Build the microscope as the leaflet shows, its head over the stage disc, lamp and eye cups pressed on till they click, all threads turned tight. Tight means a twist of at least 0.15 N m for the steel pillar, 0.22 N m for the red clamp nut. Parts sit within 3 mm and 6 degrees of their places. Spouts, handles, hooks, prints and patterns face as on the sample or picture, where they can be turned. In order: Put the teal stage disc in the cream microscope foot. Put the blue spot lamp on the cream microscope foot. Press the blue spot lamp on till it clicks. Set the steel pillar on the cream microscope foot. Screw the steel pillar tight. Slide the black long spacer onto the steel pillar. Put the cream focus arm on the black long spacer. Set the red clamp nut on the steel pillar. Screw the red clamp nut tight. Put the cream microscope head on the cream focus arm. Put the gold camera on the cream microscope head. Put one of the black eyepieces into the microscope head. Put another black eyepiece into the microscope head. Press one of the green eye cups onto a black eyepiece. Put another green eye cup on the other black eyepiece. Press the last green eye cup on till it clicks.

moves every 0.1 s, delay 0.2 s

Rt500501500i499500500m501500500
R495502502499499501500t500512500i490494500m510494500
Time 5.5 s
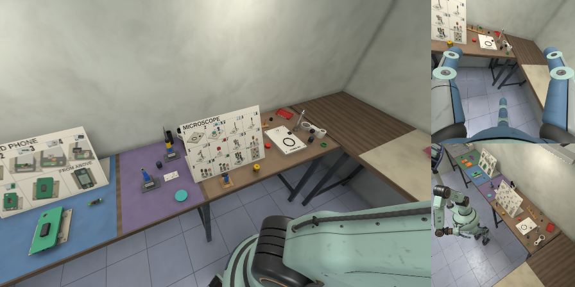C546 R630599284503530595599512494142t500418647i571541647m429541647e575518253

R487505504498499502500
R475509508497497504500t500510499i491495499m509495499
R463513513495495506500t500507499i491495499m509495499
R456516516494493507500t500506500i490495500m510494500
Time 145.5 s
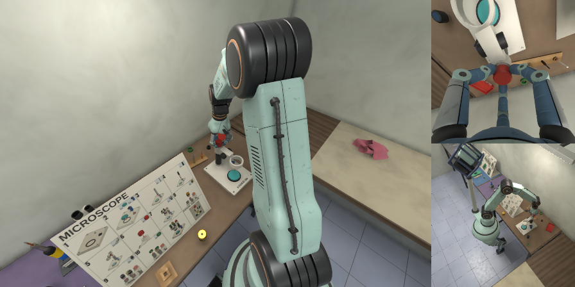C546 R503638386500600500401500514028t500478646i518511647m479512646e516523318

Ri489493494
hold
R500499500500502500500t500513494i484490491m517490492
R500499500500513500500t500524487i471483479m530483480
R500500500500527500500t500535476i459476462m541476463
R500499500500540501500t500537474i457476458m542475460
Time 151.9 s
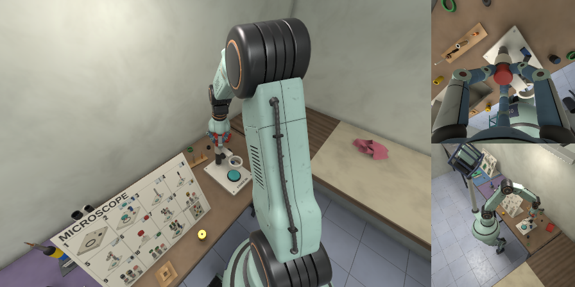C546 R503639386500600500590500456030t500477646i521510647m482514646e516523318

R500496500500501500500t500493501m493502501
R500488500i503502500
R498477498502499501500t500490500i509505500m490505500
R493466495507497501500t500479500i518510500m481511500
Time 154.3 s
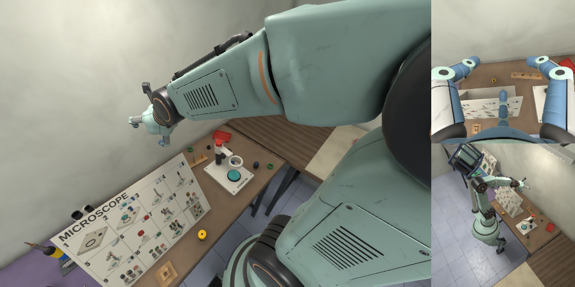C546 R443589352449571549586541531090t500447646i546527647m454527646e533507270

R453500472500487501500
R453501472500488501500
R452501471499488499500
R452502472498488497500
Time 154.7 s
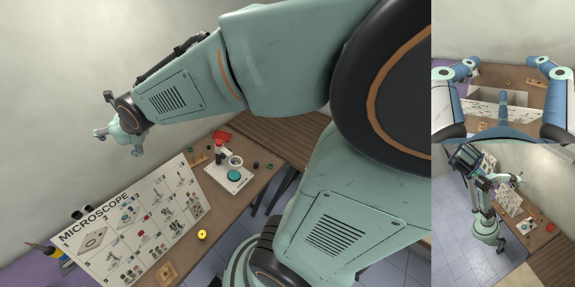C546 R423589341440571538578541547090t500447646i546527647m454527646e526508276

R454507473497489494500
R459516477496490489500
R464526480496492485500
R468535483496493484500
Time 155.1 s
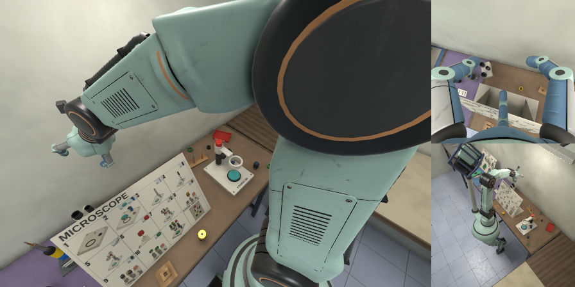C546 R403591329440576526573537558090t500447646i546527647m454527646e512511282

R472542485496494485500
R476546486496495487500
R478548488497496487500
R479548489498497485500
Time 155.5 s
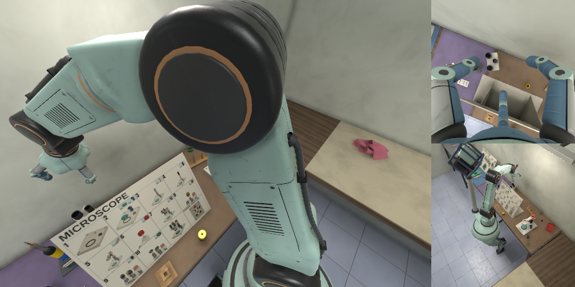C546 R391607322458589516574524563090t500447646i546527647m454527646e491519287

R480548489498497484500
R480549489498497484500
R483547491499497487500
R489541494500498491500
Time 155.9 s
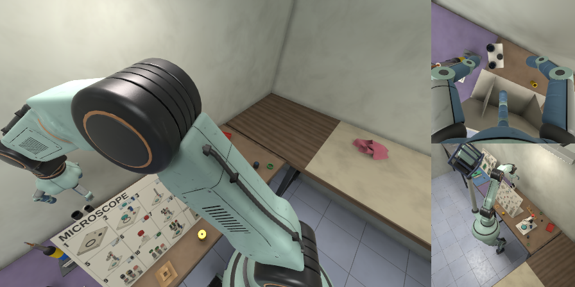C546 R381631316482598510574507567090t500447646i546527647m454527646e470535290

R494533496500499495500
R498522498
R500513500
hold
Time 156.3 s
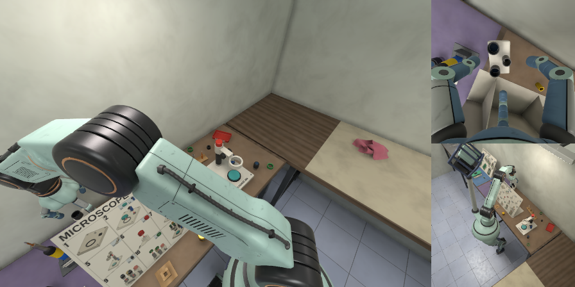C546 R378645314491599510573500568090t500447646i546527647m454527646e461546290

R500502500
hold
R500500500
hold
hold
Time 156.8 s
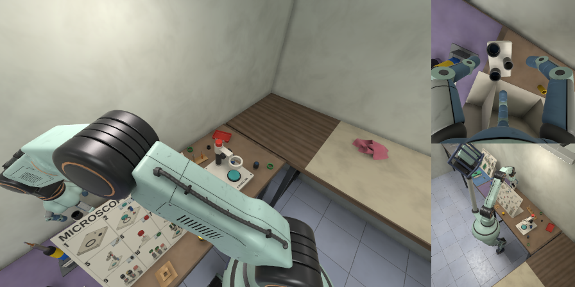C546 R378646314490599510573501568090t500447646i546527647m454527646e460546291

R502506498
R504513496501499500500
R503520497
R501524499
R500527500
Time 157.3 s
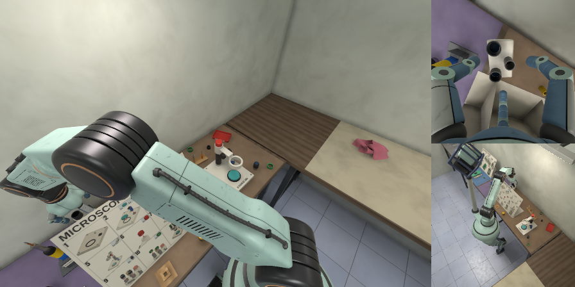C546 R379653313490599511573500569090t500447646i546527647m454527646e459547290

R500525500
R500520500
R500514500t500505500i496497500m505497500
R500507500
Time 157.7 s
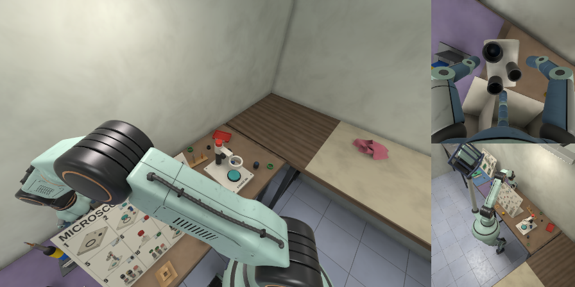C546 R379662313490599510573500569090t500447646i546527647m454527646e456552291

R500502500500501500500t500505500i496497500
Rt500505500i496498500m504497500
R500500500500500500500t500505500i495498500m504497500
Rt500505500i496498500m504498500
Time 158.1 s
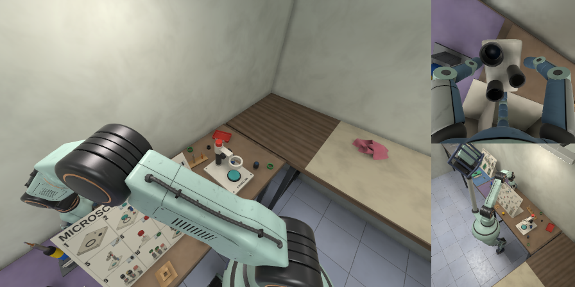C546 R379664313490599511573500568078t500453647i541524647m459524646e456553291

Rt500505500i496498500m504498500
Rt500505500i496497500m504498500
Rt500499500i496497500m504498500
Ri499500500m499500500
Rt500511498i487493497m512493497
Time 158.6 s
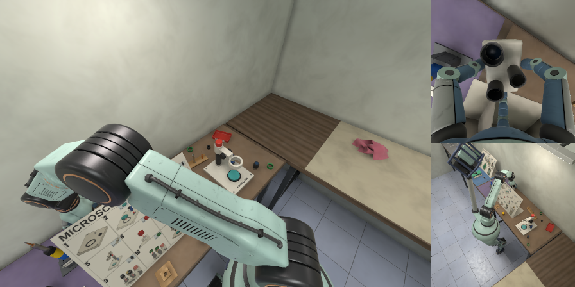C546 R379664313490599510573500568068t500457647i536521647m464521646e456553291

Rt500523494i475485491m526485491
Rt500530490i466480484m535480484
Ri468479484m532482486
Ri470476484m524486489
Rt500527490i472474484m518491493
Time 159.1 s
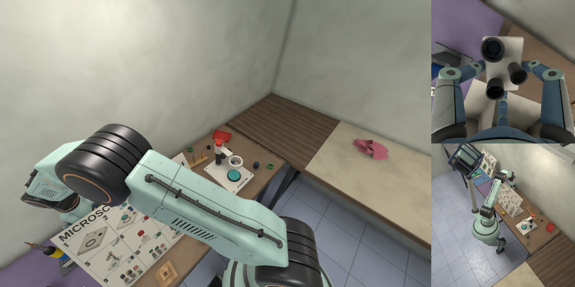C546 R379664313490599510573500568055t500461646i530523646m474515644e456553291

Ri472473484
R500498500i473472484
R500490500
R501480500500499500500i474470483
